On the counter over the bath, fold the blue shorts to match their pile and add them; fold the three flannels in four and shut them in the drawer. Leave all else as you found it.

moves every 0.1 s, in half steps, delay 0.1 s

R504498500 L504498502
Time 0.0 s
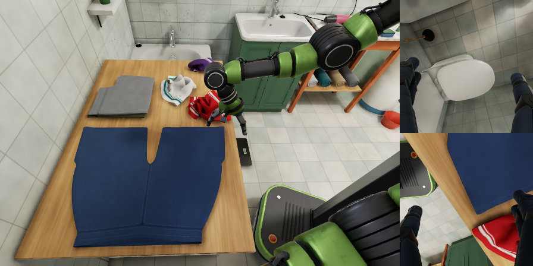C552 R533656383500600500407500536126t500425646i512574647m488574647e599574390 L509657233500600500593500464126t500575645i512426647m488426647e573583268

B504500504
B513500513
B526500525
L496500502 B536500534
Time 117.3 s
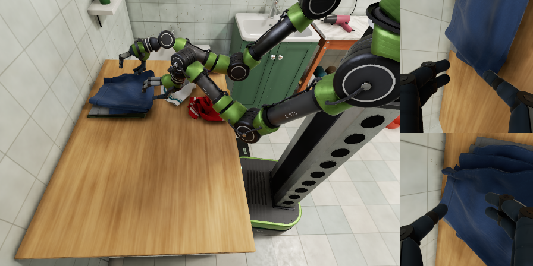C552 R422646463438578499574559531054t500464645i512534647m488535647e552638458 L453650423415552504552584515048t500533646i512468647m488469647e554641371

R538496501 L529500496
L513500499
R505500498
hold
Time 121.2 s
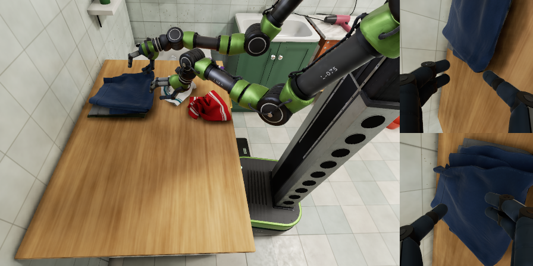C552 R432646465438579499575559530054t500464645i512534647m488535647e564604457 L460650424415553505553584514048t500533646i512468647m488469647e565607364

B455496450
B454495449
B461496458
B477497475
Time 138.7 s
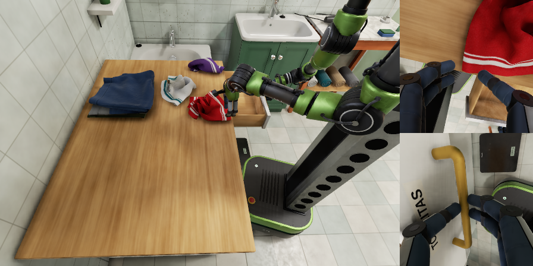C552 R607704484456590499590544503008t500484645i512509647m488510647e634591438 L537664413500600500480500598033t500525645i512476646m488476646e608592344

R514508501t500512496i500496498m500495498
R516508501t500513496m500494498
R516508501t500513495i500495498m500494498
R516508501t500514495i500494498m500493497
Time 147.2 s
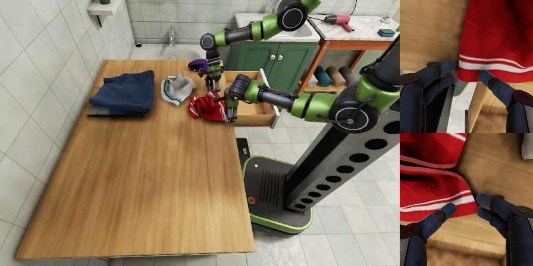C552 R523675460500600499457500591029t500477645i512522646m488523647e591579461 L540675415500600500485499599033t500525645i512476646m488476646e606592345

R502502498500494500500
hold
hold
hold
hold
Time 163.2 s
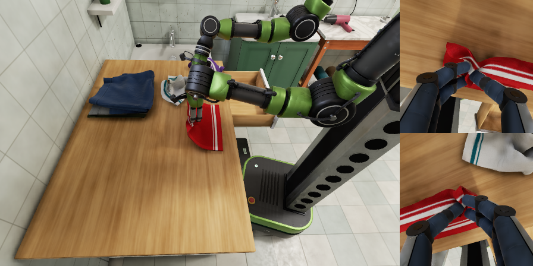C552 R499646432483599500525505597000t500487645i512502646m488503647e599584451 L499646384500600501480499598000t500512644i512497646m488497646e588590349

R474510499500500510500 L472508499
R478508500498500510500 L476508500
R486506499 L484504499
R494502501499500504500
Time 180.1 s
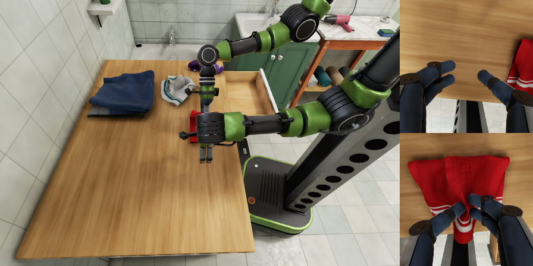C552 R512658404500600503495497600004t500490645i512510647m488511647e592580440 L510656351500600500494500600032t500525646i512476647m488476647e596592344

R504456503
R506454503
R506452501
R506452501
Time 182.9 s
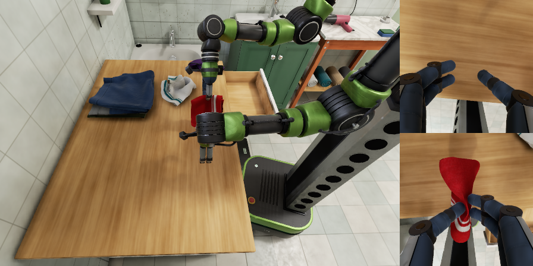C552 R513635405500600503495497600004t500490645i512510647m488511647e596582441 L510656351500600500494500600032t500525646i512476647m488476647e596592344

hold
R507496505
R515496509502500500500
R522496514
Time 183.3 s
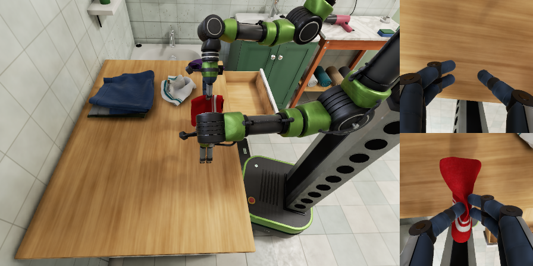C552 R513635405500600503495497600004t500490645i512510647m488511647e596582441 L510656351500600500494500600032t500525646i512476647m488476647e596592344

R525496517
R530496522504502501500
R534496525
R537496529506502501500
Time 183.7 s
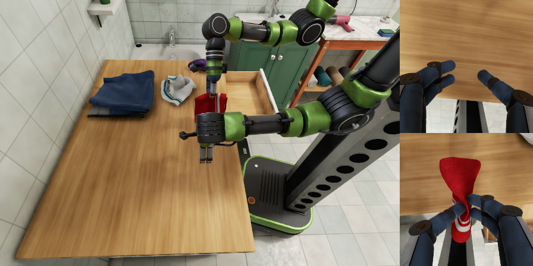C552 R517635408500600504496496600004t500490645i512510647m488511647e600584442 L510656351500600500494500600032t500525646i512476647m488476647e596592344

R541496532
R546496535506500501500
R550496538506500501500
R553496542506500499500
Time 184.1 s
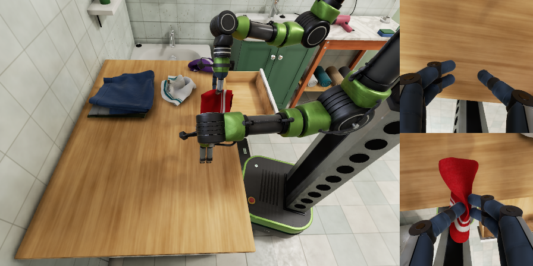C552 R524634413499600507497493600004t500490645i512510647m488511647e607587444 L510656351500600500494500600032t500525646i512476647m488476647e596592344

R554496547506500499500
R556496551508502500500
R557498553508502500500
R559498556508502500500
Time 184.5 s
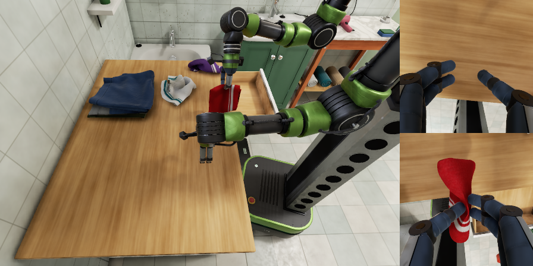C552 R533634421499599511497489599004t500490645i512511647m488511647e616589447 L510656351500600500494500600032t500525646i512476647m488476647e596592344

R560500558508500500500
R560500562508500501500
R559500566508500501500
R560502570510500500500
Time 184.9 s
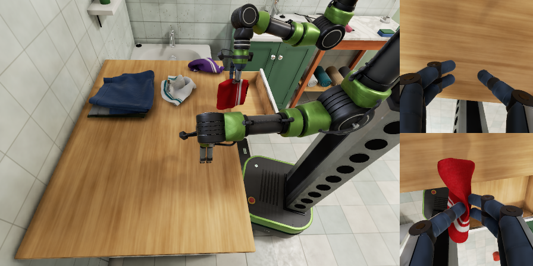C552 R543634431499599516498484599003t500490645i512511647m488511647e626591450 L510656351500600500494500600032t500525646i512476647m488476647e596592344

R562504573510500500500
R563508575510500500500
R563510579508500500500
R562514581508500500500
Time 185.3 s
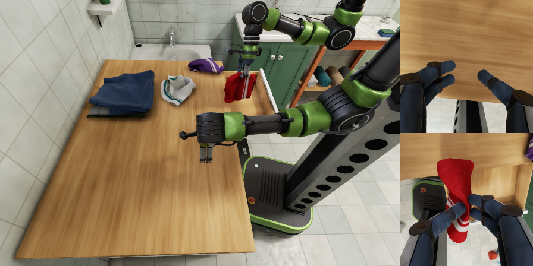C552 R553635444499598521498479598003t500491645i512511647m488511648e637592451 L510656351500600500494500600032t500525646i512476647m488476647e596592344

R560516582510500500500
R558520584510500500500
R553522585510500500500 L502498500
R547524586508500500500
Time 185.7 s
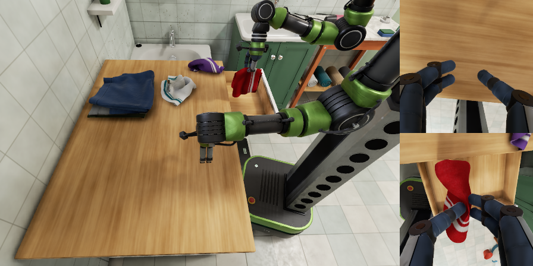C552 R563638458499597526498474597003t500491645i512511647m488511648e647592450 L510656351500600500494500600032t500525646i512476647m488476647e596592344

R541524585508500500500
R533524585508500500500
R527524584508500500500
R523526586508500500500
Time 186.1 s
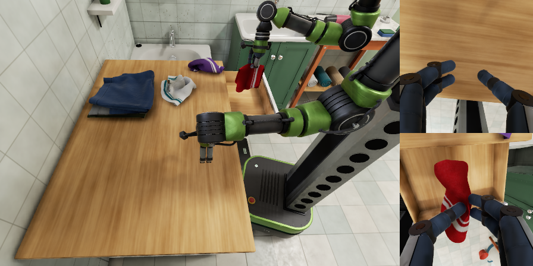C552 R570642473499596530498470595003t500491644i512511647m488511648e652591447 L510656351500600500494500600032t500525646i512476647m488476647e596592344

R519528585508500501500
R517530585508500501500
R515532584
R512532579506500499500
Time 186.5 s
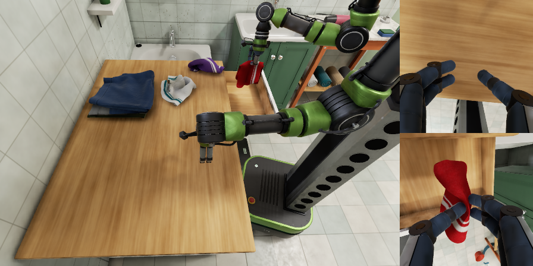C552 R573647488499594533498467594003t500491644i512511647m488511648e650591445 L510656351500600500494500600032t500525646i512476647m488476647e596592344

R510534575506500499500
R508534567506500499500
R507536558506500501500
R505536550
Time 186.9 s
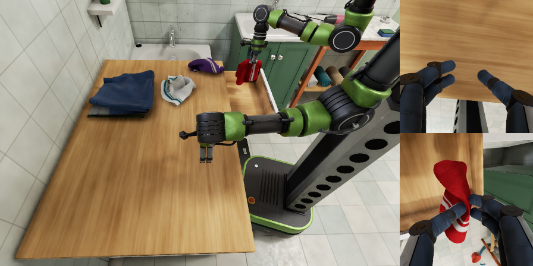C552 R574653500499593536498464593003t500491644i512511647m488512648e645592446 L510656351500600500494500600032t500525646i512476647m488476647e596592344

R504538542504500501500
R503538537504500501500
R502540531504500501500
R503540527504500501500
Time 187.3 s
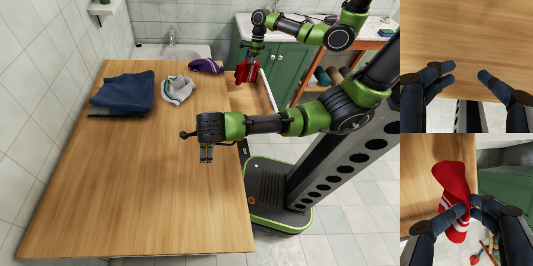C552 R575660508499593538498462593003t500491644i512511647m488512648e642592448 L510656351500600500494500600032t500525646i512476647m488476647e596592344

R502538523504500499500
R503534519
R503530515502500500500
R502526513
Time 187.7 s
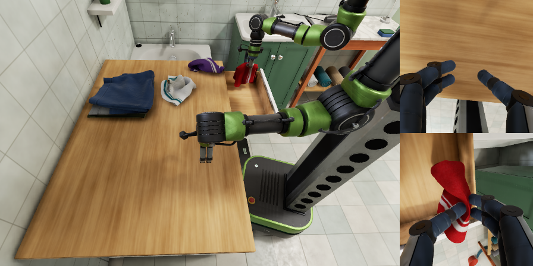C552 R575667512499592540498460592003t500491644i512511647m488512648e639592450 L510656351500600500494500600032t500525646i512476647m488476647e596592344

R500520508502500500500
R501512506
R502504502502500500500
hold
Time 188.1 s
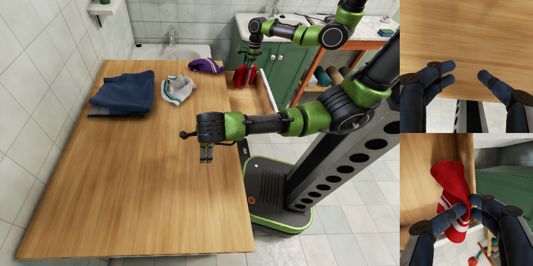C552 R575670514499592540498460591003t500491644i512511647m488512648e638592451 L510656351500600500494500600032t500525646i512476647m488476647e596592344

hold
hold
hold
R500500498
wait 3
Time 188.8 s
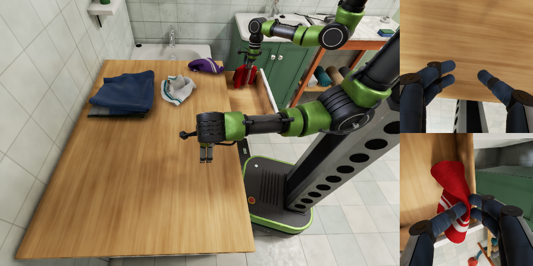C552 R575670513499591541498459591003t500491644i512511647m488512648e638592451 L510656351500600500494500600032t500525646i512476647m488476647e596592344

hold
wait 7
R501506496502500500500
R501514496
R501522492504500501500
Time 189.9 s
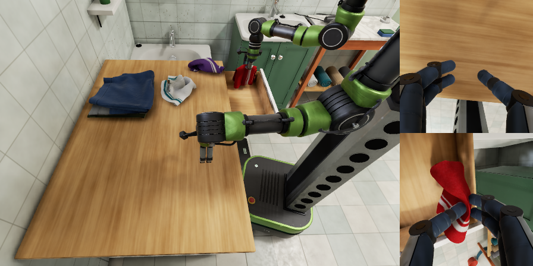C552 R575670513499591541498459591003t500491644i512511647m488512648e638592451 L510656351500600500494500600032t500525646i512476647m488476647e596592344

R501522492
R500524490504500501500
R500524488504500501500
R501526486506500501500
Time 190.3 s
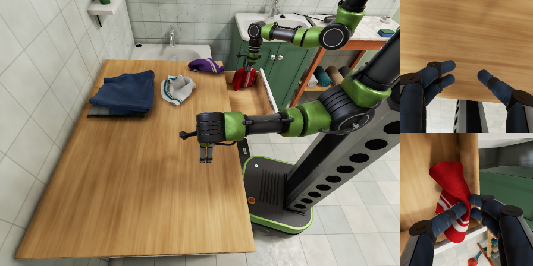C552 R575674512499591543498457590003t500492644i512511647m488512648e638592451 L510656351500600500494500600032t500525646i512476647m488476647e596592344

R501526482
R500526478506500501500
R501524474506500501500
R502524470506500499500
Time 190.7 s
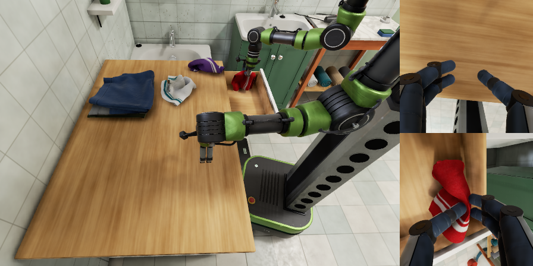C552 R574679510499589545498455589003t500492644i512511647m488512648e639592450 L510656351500600500494500600032t500525646i512476647m488476647e596592344

R502524468506500499500t500521489
R502524468506500501500
R502524468506500501500
R502524470506500501500
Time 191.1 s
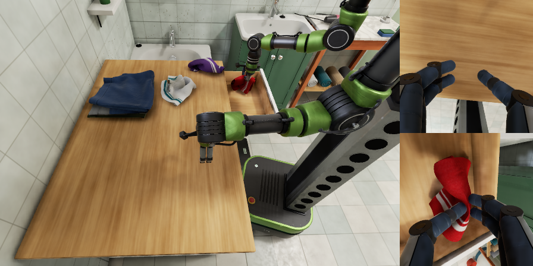C552 R574683504499587549498451587003t500492644i512511647m488512648e641592449 L510656351500600500494500600032t500525646i512476647m488476647e596592344

R502524470506498501500
R502524470506500501500
R503522472506500501500
R503520474
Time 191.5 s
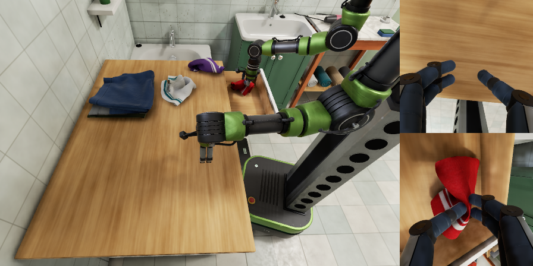C552 R574688499498586552498448586003t500492644i512511647m488512648e643592449 L510656351500600500494500600032t500525646i512476647m488476647e596592344

R503520474504500501500
R500518476504500501500
R502518478504500501500
R502516480
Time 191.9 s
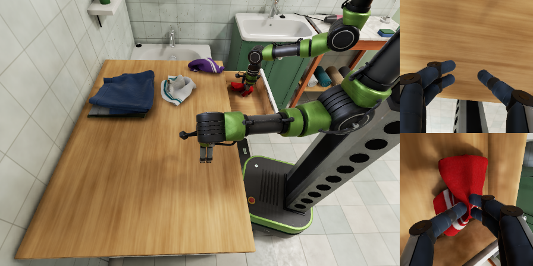C552 R574691495499584554498446584003t500492644i512512648m488512648e643592449 L510656351500600500494500600032t500525646i512476647m488476647e596592344

R501512484502500500500
R502508488
R501504494502500500500
hold
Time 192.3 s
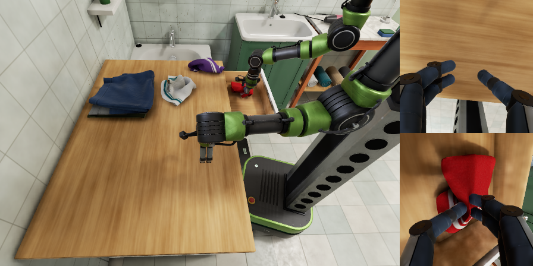C552 R574694492499583555498445583003t500492644i512512648m488512648e643592449 L510656351500600500494500600032t500525646i512476647m488476647e596592344

hold
R502498500
hold
R503498496
R502500490
R501500482
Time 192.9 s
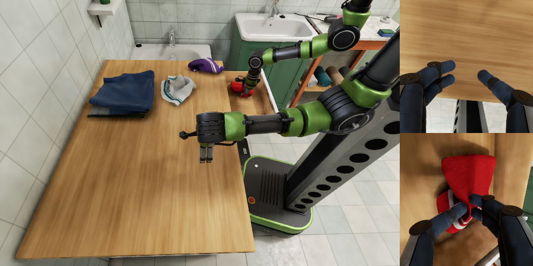C552 R574694492499583556498444583003t500492644i512512648m488512648e643592449 L510656351500600500494500600032t500525646i512476647m488476647e596592344

R502500476502498500500
R501500474
R501500472
R502502470502500500500
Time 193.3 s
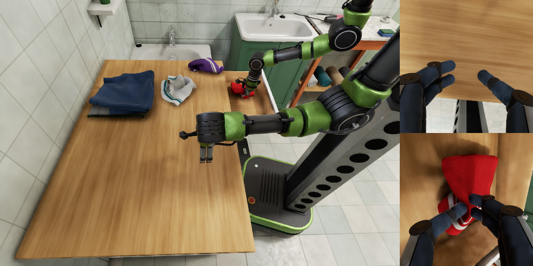C552 R574694488498582556498443582003t500492644i512512648m488512648e645592449 L510656351500600500494500600032t500525646i512476647m488476647e596592344

R504502468
R504504466
R504504466
R502506466502500500500
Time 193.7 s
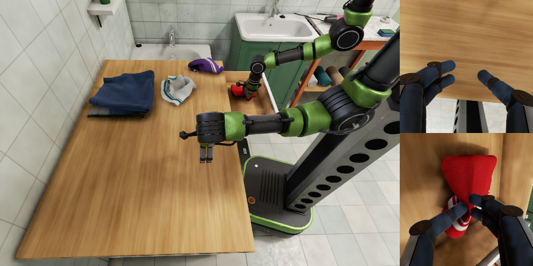C552 R574694483498582557498443582003t500492644i512512648m488512648e646592449 L510656351500600500494500600032t500525646i512476647m488476647e596592344

R502506468
R502506470
R503506472
R503506474
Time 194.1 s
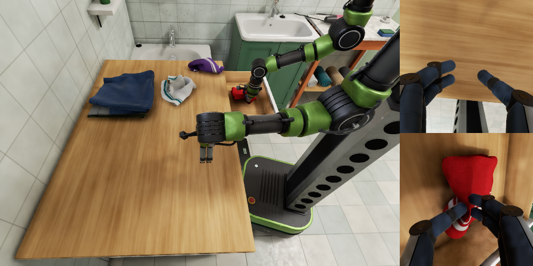C552 R574695477498581558498442581003t500492644i512512648m488512648e646592450 L510656351500600500494500600032t500525646i512476647m488476647e596592344

R504506478
R503504482502500500500
hold
hold
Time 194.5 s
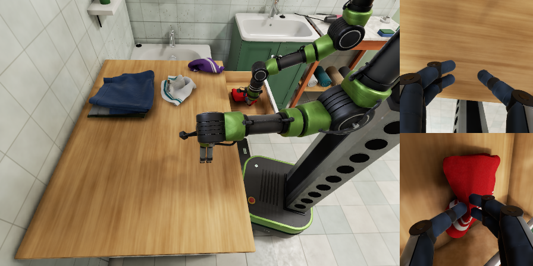C552 R575697473498581558498442581003t500492644i512512648m488512648e646592451 L510656351500600500494500600032t500525646i512476647m488476647e596592344

hold
hold
R501492496498500500500
R502484490494500499500
R501476484492500499500
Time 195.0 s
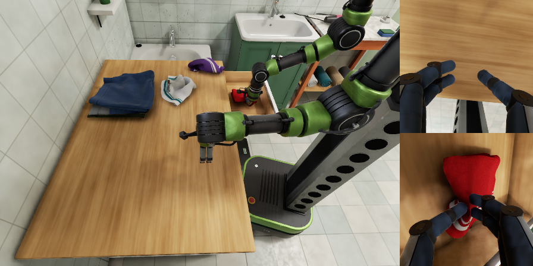C552 R574697472498581559498441581003t500492644i512512648m488512648e646592451 L510656351500600500494500600032t500525646i512476647m488476647e596592344

R503472482490500498500
R500468480490500500500
R500466478490500500500
R502462476490500500500
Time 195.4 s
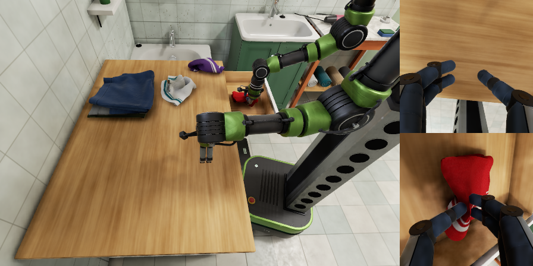C552 R574692470499584554497446584003t500492644i512512648m488512648e649592451 L510656351500600500494500600032t500525646i512476647m488476647e596592344

R503460474488500500500
R501456472488500500500
R502454468488500500500
R502452466488500498500
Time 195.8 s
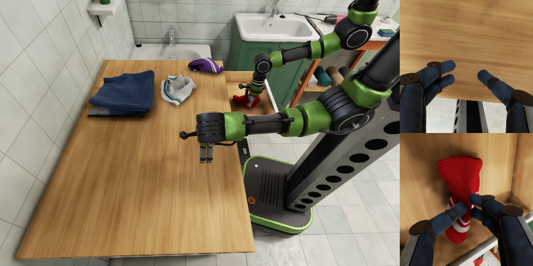C552 R574686465499587548498452587003t500492644i512512648m488512648e653591451 L510656351500600500494500600032t500525646i512476647m488476647e596592344

R502448466486500499500
R503446464486500499500
R505444462486500499500
R503442460486500499500
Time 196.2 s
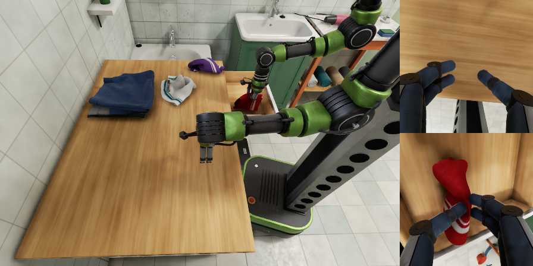C552 R574677459499591541497459591003t500492644i512511647m488512648e656590451 L510656351500600500494500600032t500525646i512476647m488476647e596592344

R503442460486500499500
R504442458486500499500
R502444456486500499500
R503446452486500499500
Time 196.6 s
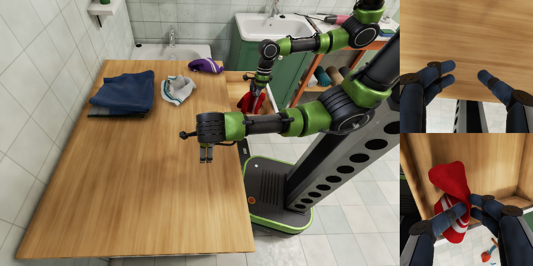C552 R575667452499594534497466594003t500491644i512511647m488512648e659590452 L510656351500600500494500600032t500525646i512476647m488476647e596592344

R503448450486500499500
R504448446486500499500
R503446442486502499500
R504448438486500499500
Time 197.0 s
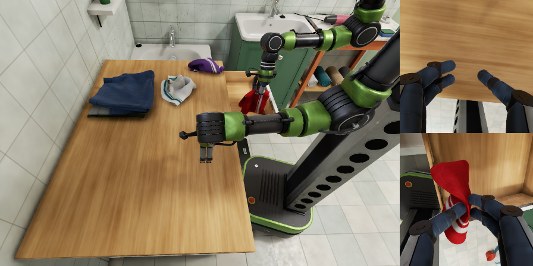C552 R575658443499596526497474596003t500491644i512511647m488512648e660589453 L510656351500600500494500600032t500525646i512476647m488476647e596592344

R504452436486500499500
R506462438486500499500
R505474440486500497500
R506492438484500499500
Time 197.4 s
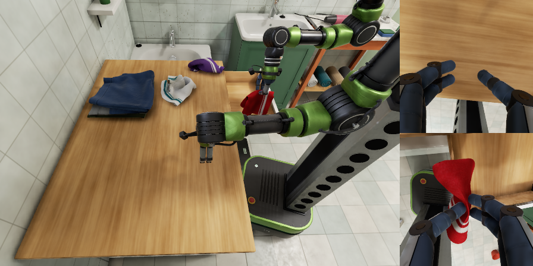C552 R575650432499598519497481598003t500491644i512511647m488511648e660590456 L510656351500600500494500600032t500525646i512476647m488476647e596592344

R504510438484500499500
R505528442486500499500
R503540450486500499500
R504546466488500500500
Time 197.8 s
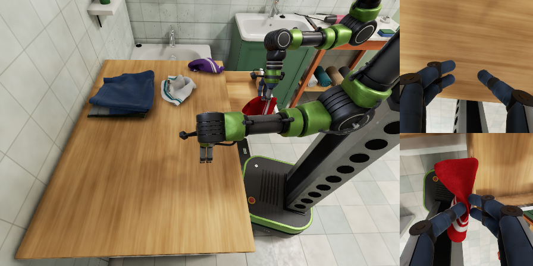C552 R575651421500599510497490599003t500491645i512511647m488511647e658590457 L510656351500600500494500600032t500525646i512476647m488476647e596592344

R504546480490500500500
R503546493492500500500
R502544498492500500500
R502544502
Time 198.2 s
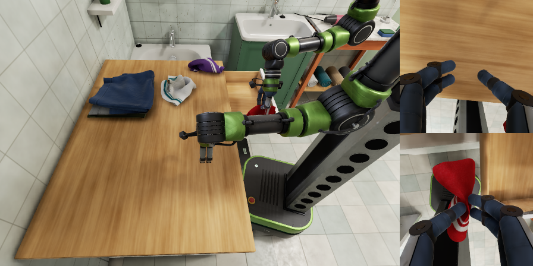C552 R576659416500600505497495600003t500491645i512511647m488511647e656590457 L510656351500600500494500600032t500525646i512476647m488476647e596592344

R501544504494500501500
R501542504
R502540502
R502536502498500500500
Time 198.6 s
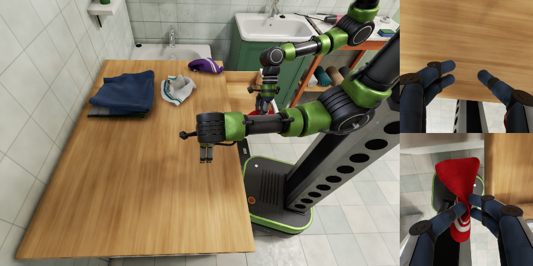C552 R576667417500600501497499600003t500491645i512511647m488511647e656590456 L510656351500600500494500600032t500525646i512476647m488476647e596592344

R502530502
R504520503
R504510503
hold
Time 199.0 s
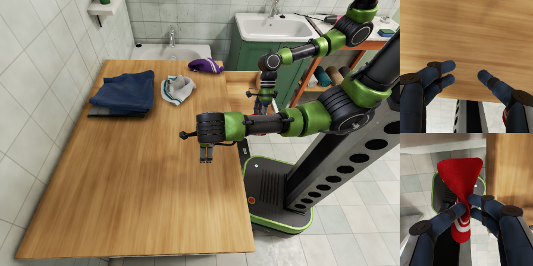C552 R575672417501600500497500600003t500491645i512511647m488511647e654591456 L510656351500600500494500600032t500525646i512476647m488476647e596592344

hold
hold
hold
hold
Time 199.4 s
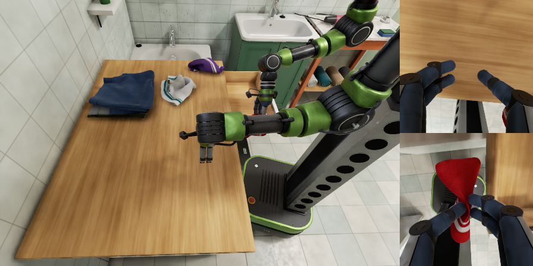C552 R576673417501600500497500600003t500491645i512511647m488511647e654591456 L510656351500600500494500600032t500525646i512476647m488476647e596592344

hold
hold
hold
hold
